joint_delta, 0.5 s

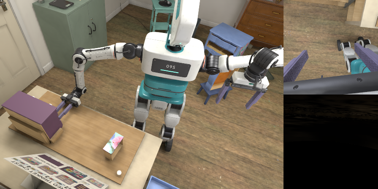R joints 34 78 -123 75 111 87 -172, 349 -648 70, 97 -25 0, 25 97 7, 42. L joints 157 56 -119 103 -49 110 -135, 340 300 467, 0 0 -100, 0 -100 0, 128. Torso joints 398. Base. Camera 944 -82 1106, -65 -4 -75, -16 98 8

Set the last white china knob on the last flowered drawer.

R537661471714433536515500 L500499500498500501499500 T499 B500500500
